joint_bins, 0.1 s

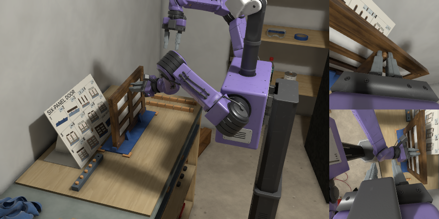R joints 156 43 61 100 3 -105 -6, 401 -122 1346, 0 34 -94, 100 0 1, 40. L joints 123 -11 51 95 -120 -74 0, 584 -121 1115, 94 -17 -30, 1 -87 50, 14. Torso joints 830. Base. Camera -21 1411 1924, 24 -84 -49, -96 -29 3

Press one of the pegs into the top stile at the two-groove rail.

127 128 128 127 128 128 128 108 127 129 128 125 129 133 122 0 128 128 128 128
